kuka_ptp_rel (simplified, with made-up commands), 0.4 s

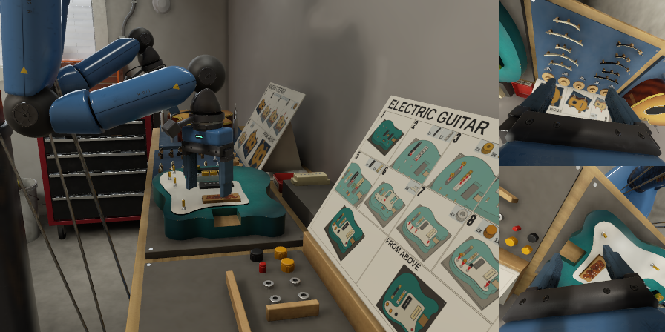R joints 10 -14 122 -1 -108 -49, 337 -261 983, 0 -1 -100, -63 78 -1, 76. L joints 21 -21 140 8 -98 -18, 352 286 1065, 37 0 -93, 0 100 0, 94. Torso joints 839. Base. Camera 151 -1036 1260, 32 90 -28, 94 -33 1

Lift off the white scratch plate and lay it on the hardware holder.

R: PTP_REL {A1 -21.20, A2 -1.88, A3 1.58, A4 0.23, A5 0.13, A6 -2.21}
L: PTP_REL {A1 0.04, A2 0.06, A3 -0.07, A4 0.02, A5 -0.01, A6 -0.03}
